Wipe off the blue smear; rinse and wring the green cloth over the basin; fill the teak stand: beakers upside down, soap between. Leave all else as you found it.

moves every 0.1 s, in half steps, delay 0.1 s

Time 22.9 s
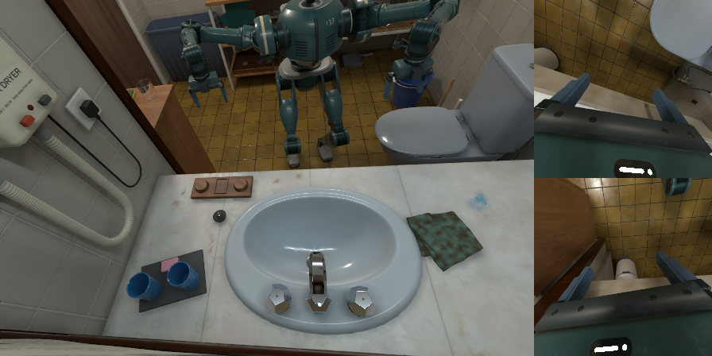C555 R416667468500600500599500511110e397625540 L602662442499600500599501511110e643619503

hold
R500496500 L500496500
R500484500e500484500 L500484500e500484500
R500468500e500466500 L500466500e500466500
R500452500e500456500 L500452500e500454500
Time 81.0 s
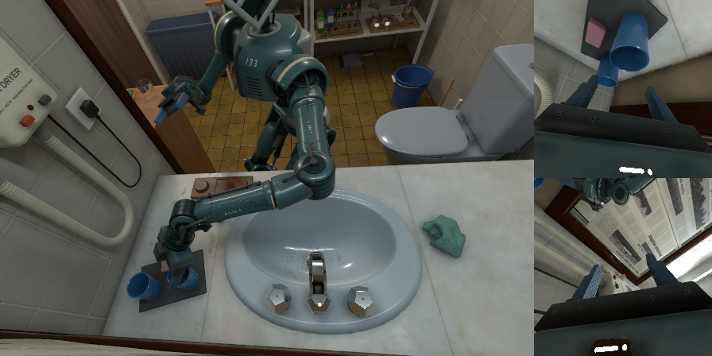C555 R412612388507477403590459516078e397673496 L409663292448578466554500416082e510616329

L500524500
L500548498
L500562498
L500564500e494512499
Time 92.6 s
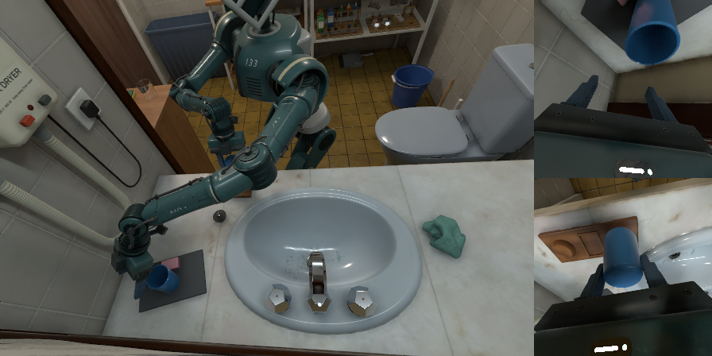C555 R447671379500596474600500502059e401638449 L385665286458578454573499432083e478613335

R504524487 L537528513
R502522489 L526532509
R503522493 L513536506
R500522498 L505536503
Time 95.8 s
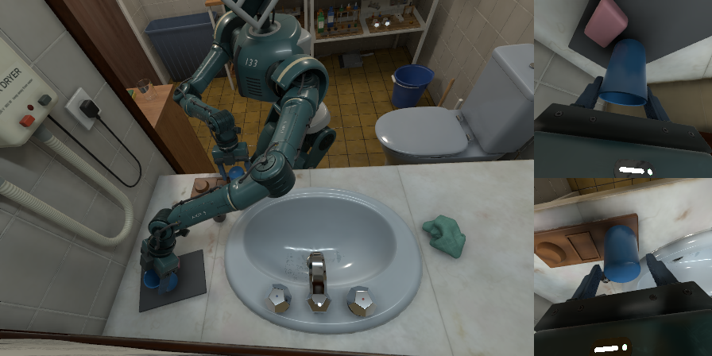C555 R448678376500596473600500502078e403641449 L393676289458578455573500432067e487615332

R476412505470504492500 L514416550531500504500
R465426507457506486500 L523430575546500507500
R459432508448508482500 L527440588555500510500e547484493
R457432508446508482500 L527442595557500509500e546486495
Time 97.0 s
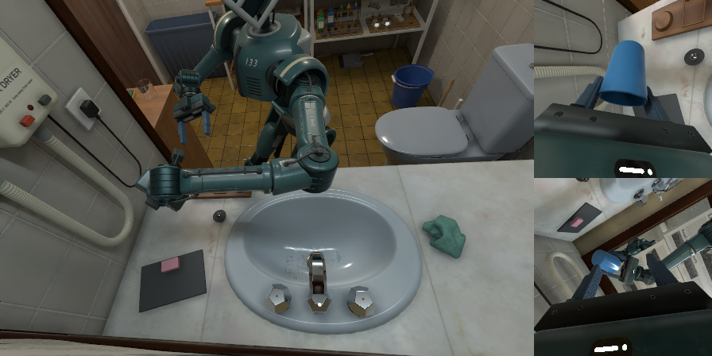C555 R424630382513526404595469504078e387658488 L408633338443572540567568473067e511610329

R455430519446506482500 L525434589557500509500
R459436518450506483500 L524440579553498508500e535506503
R470452512463506489500 L519454557540498506500
R479470508476504492500 L511470537527500503500
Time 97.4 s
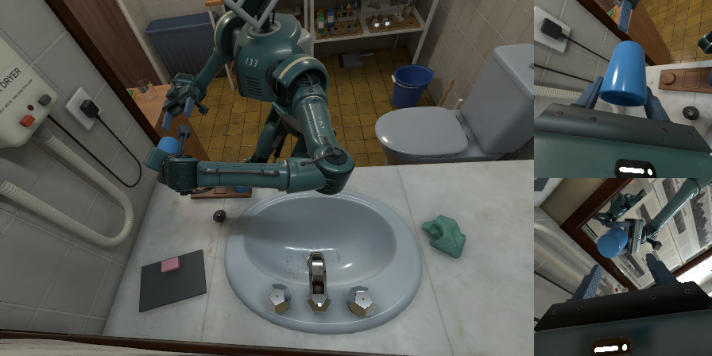C555 R415616386509488401591461513078e393669497 L413620356439547563562578502067e519612329

R489486504 L505486517515502501500
hold
hold
hold
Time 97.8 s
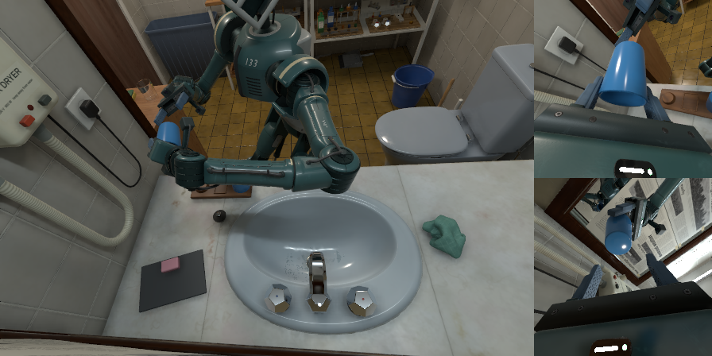C555 R412612388507477403590459516078e396672497 L415616361438538569561578511067e521613330

hold
hold
R502502498
hold
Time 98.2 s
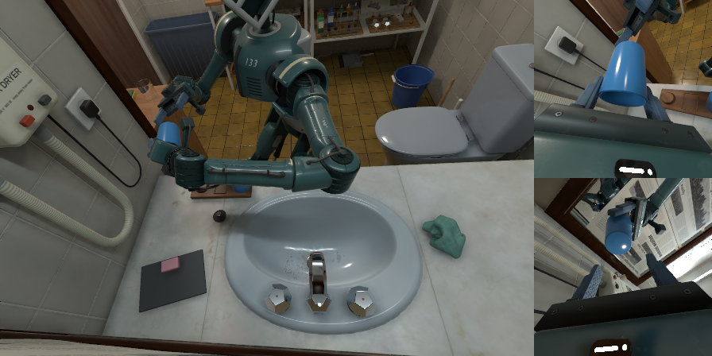C555 R412612387507477403590459516078e396672497 L415616361438538569561578511067e521613330

hold
hold
R502500491498500500500 L500500500
R504502479
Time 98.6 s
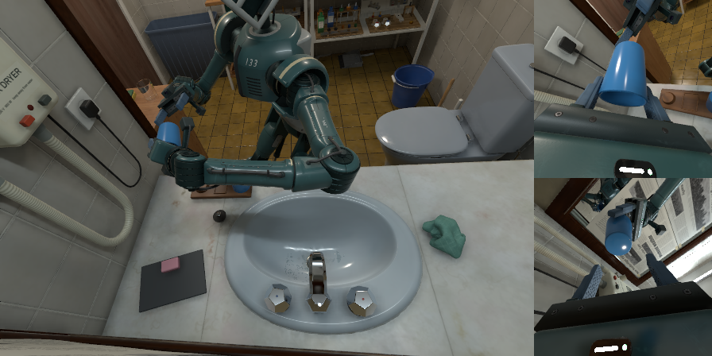C555 R412612387507477403590459516078e396672497 L415616361438538569561578511067e521613330

R506504460498498498500
R508504446498496498500
R509504441498496498500
R509504443
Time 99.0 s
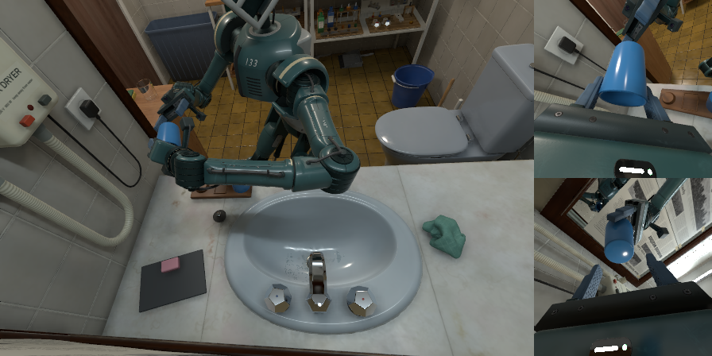C555 R414613380508475403589459518078e397672490 L415616361438538569561578511067e521613330

R509502451498500500500
R507500462
R505500475
R503500485
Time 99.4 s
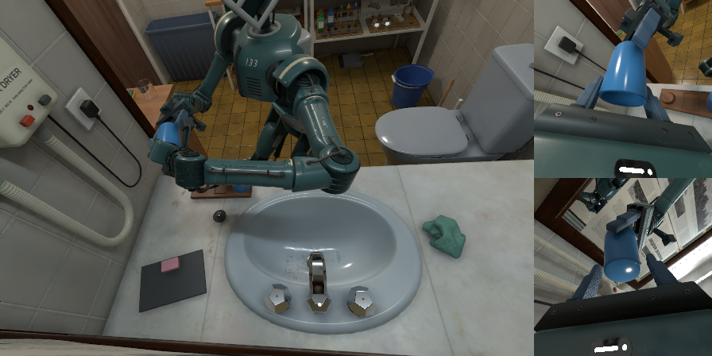C555 R415613369509474404589459519078e400672481 L415616361438538569561578511067e521613330

R501500494
hold
hold
R500500500500498500497
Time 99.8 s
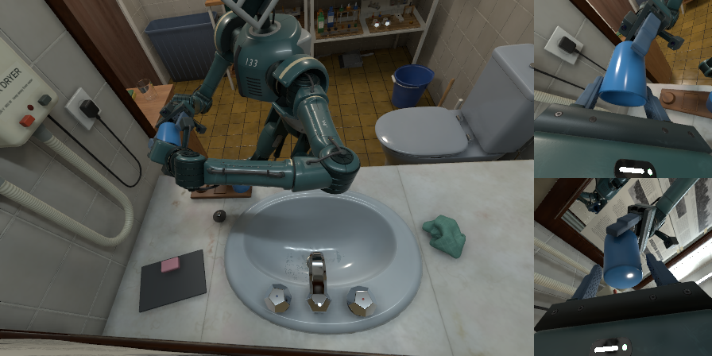C555 R416613367509474404589459519078e400671480 L415616361439538569561578511067e521613330

hold
R500500500500500500500
R500500500500502500497
hold
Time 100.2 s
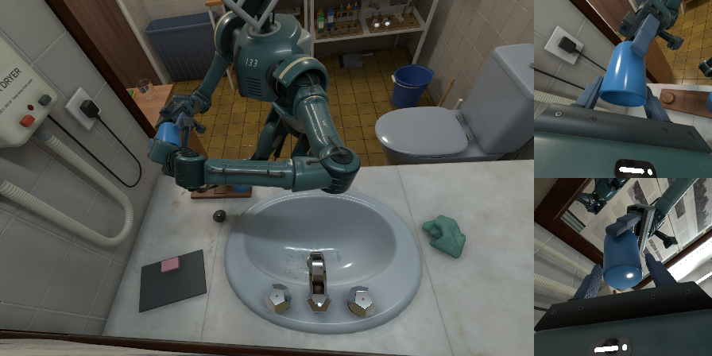C555 R416613367509474404589459520075e400671480 L415616361438538569561578511067e521613330

R500500500500500500497
hold
R500500500500500500497
hold
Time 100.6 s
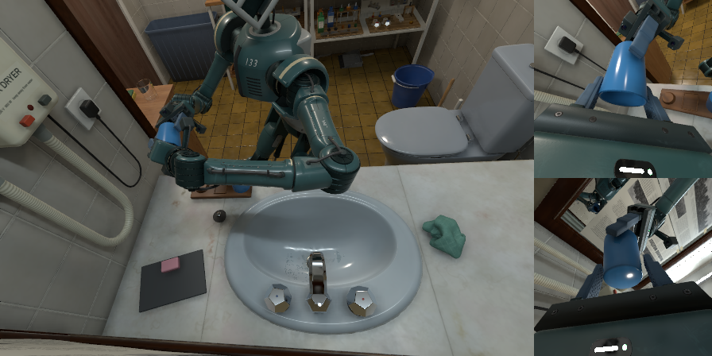C555 R416613367509474404589459519069e400671480 L415616361438538569561578511067e521613330

R500500500500500500497
hold
R500500500500500500497
hold
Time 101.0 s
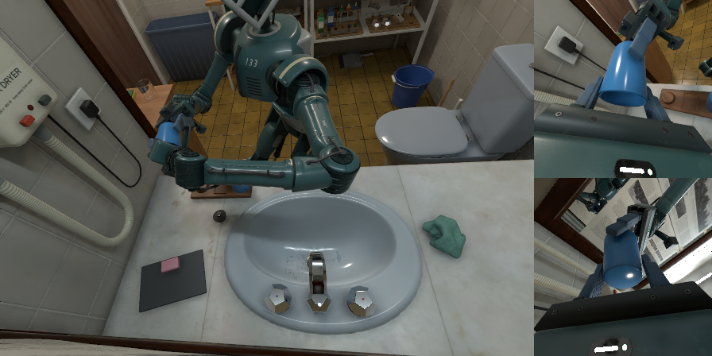C555 R416613367509474404589459519063e400671480 L415616361438538569561578511067e521613330

R500500500500500500497
hold
hold
hold
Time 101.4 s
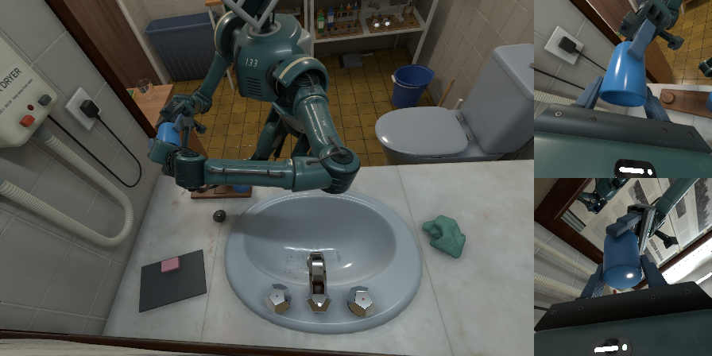C555 R416613367509474404589459519059e400671480 L415616361438538569561578511067e521613330

hold
L500500500500500500516
hold
hold
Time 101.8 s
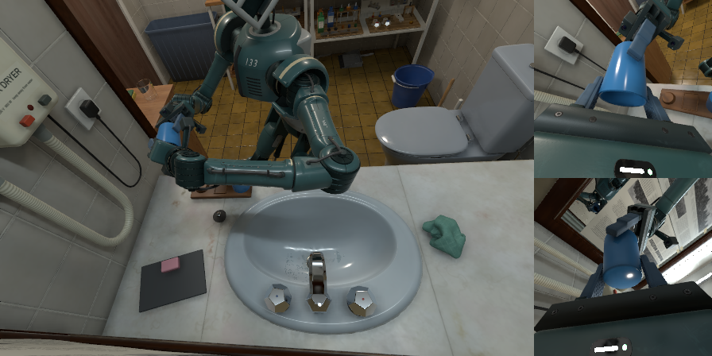C555 R416613367509474404589459519059e400671480 L415616361438538569561578511068e521613330

hold
hold
hold
L502500489
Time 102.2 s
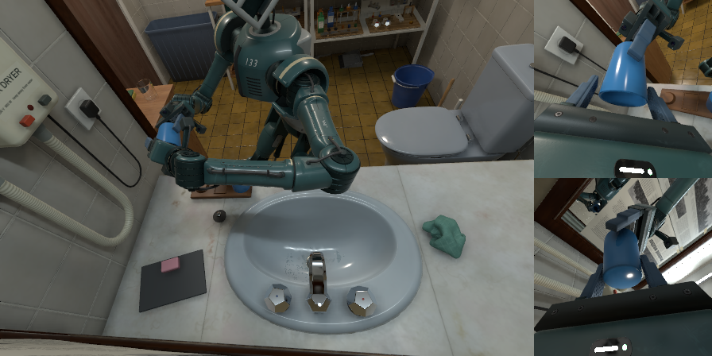C555 R416613367509474404589459519059e400671480 L415616361438538569561578511083e521613330

L506500468
R500504502504500501500 L509504441498498498497
R498514502511500502500 L507514419495496493500
R497532505524500506500 L498536417489492484497
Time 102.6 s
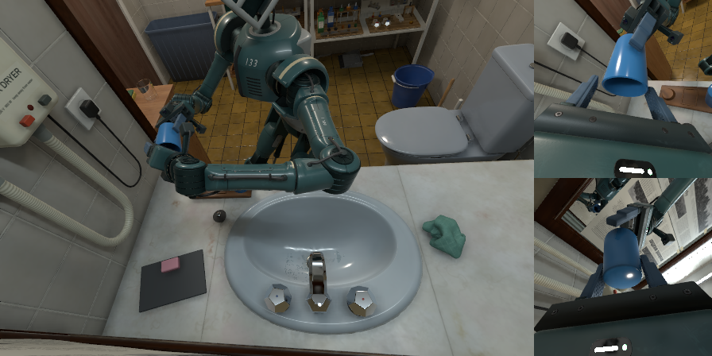C555 R416614367509475404589459519059e400671480 L416616355438539568561578511080e521613330

R496554509540498508500 L482560430479486474500
R496566513551498510500 L470576443473482467500
R493574516555500512500 L465582448471482465500e455482499
R493576518558500513500 L465584448470482463500e445476501
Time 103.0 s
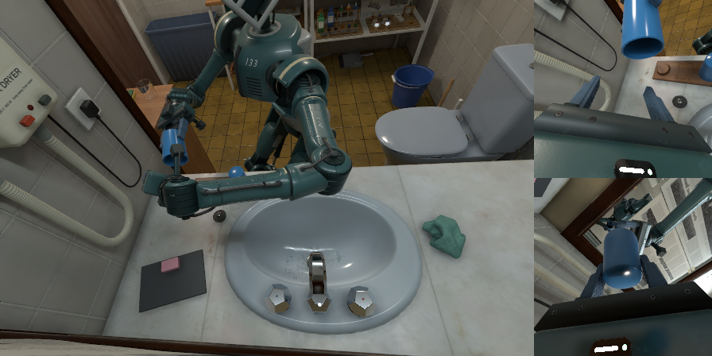C555 R415623369510501401591461509059e392664484 L413627340441557557573568508077e515612329

R493576518558498513497 L467582447468480463500
R492574520558498513500 L467580447468480463497
R492574522558500513500 L469580447470480463497
R492572522558500513500 L469580447470480463500
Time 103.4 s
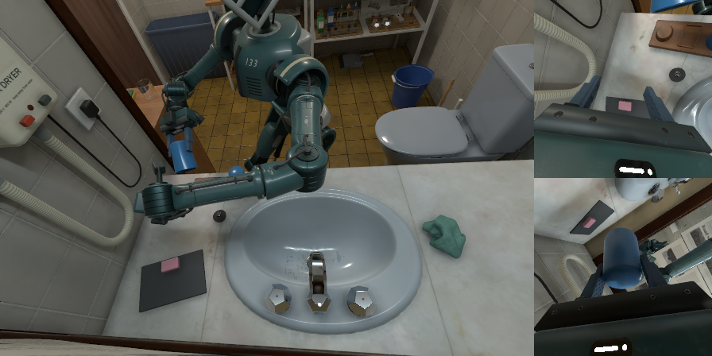C555 R413639373509542410595468495059e385652484 L406644329453581535588548506076e503608329

R492572524558498513500 L471578447470482463500
R492570524558498513500 L471578447468482463500
R491568526558500513500 L472578448468480463500
R491566526556500514500 L472574448471482465500
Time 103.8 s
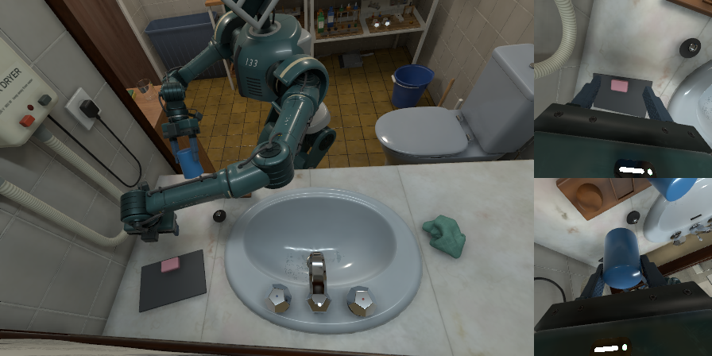C555 R412655378504575435597482485059e383642477 L400661317475596511596524511074e485608333

R491562526553500512500 L474570450473482467500
R492550522545500510500 L478556459476486472500
R495532515530500506500 L485540474482490481500
R498516509517500505500 L491520487490494490500
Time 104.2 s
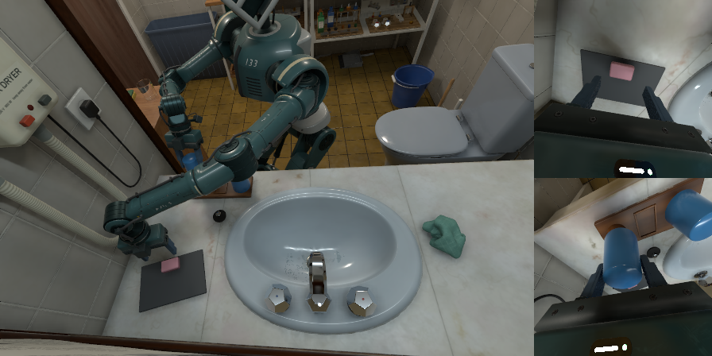C555 R410667383497594467598497481059e385636468 L395675307498600491598503521074e463613344

R501506504 L497508494
hold
hold
R500500500
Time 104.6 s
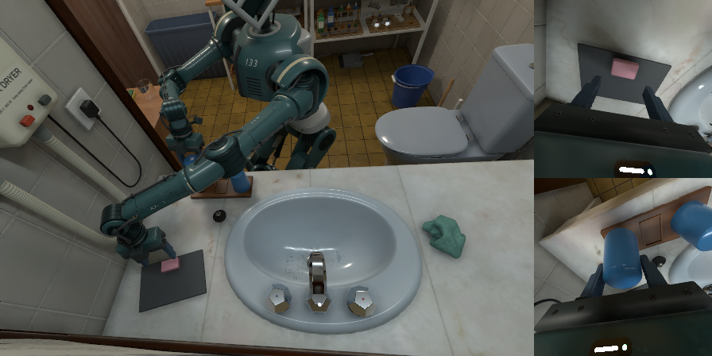C555 R410670384495597474598500481059e386635466 L394678305503599487597500523074e458616348

R499504496 L498504500
R498508490 L500514502
R497518482e505500493 L500528502
R495528474 L502542502
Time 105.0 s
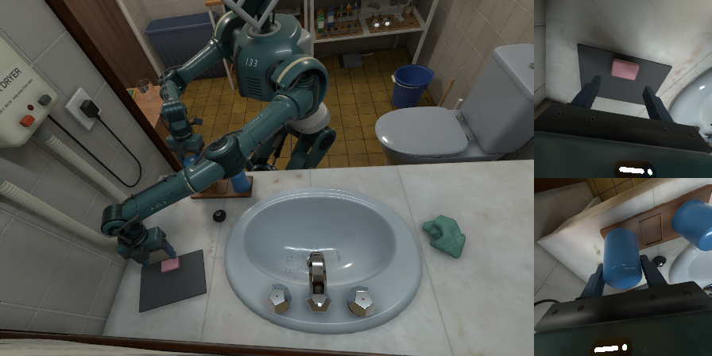C555 R409670384495596474598500481059e387636465 L394679306503599487597500523074e458617348

R495534474 L500548502
R496536480 L500546502
R496532489 L500536502
R499528496 L500530500
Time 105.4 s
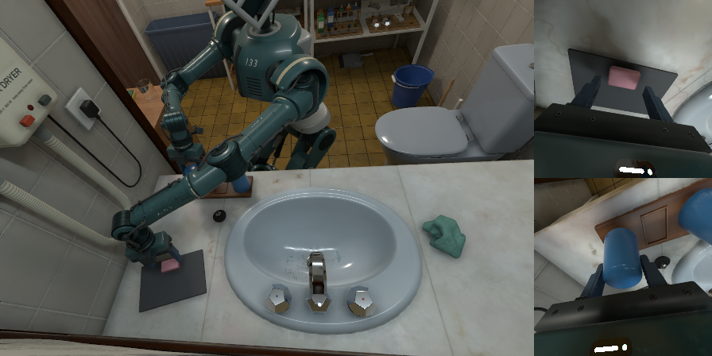C555 R408677379495597474598500481059e389637463 L394688306503599487597500523074e457621349

R502524500 L500522500
R500516500 L500516500
R498508500 L500508500
hold
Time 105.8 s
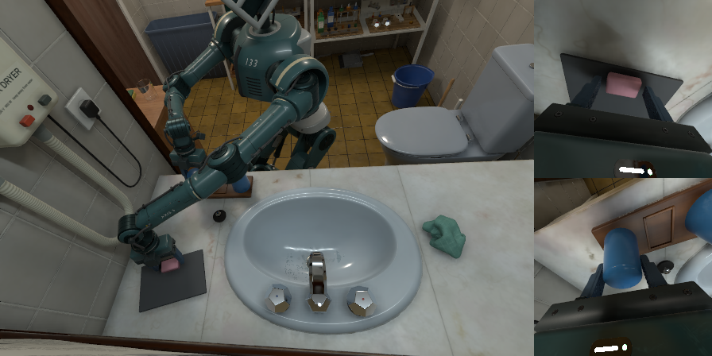C555 R408682378495596474598500481059e389640463 L394693306503599486597500523074e456624349

hold
R500504500500500500517 L500500500500500500497
hold
L500500500500500500497
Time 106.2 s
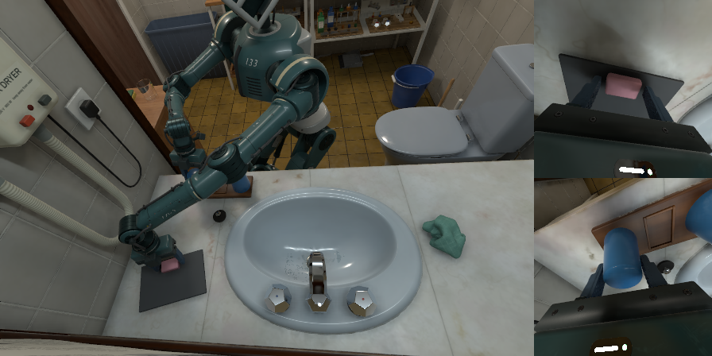C555 R408682378495596474598500481063e389640463 L394693306503599487597500523071e456625350

hold
L500500500500500500497
hold
L500500500500500500497
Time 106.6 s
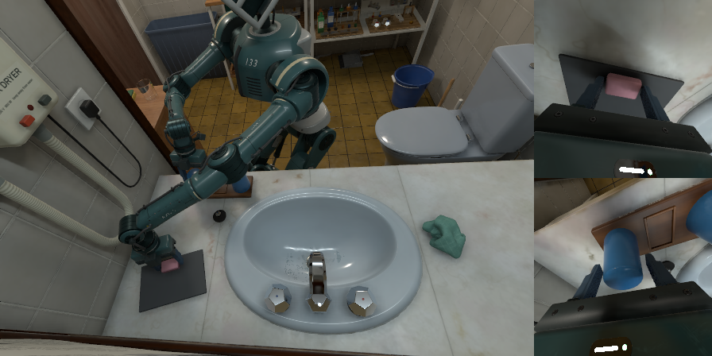C555 R408683378495596474598500481076e389640463 L394693306503599486597500523065e456625350

hold
L500500500500500500497
hold
L500500500500500500497
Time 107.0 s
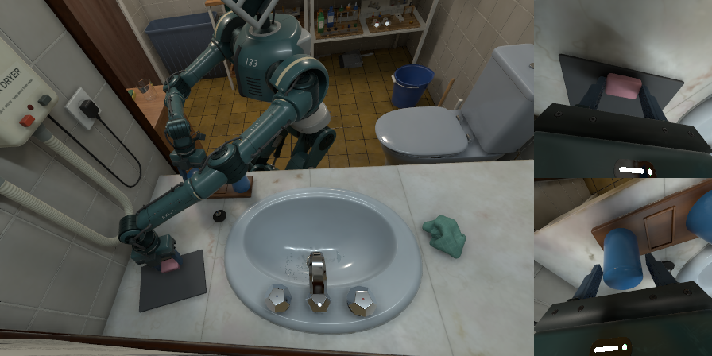C555 R408683378495596474598500481076e389640463 L394693306503599486597500523059e456625350

hold
L500500500500500500497
hold
hold
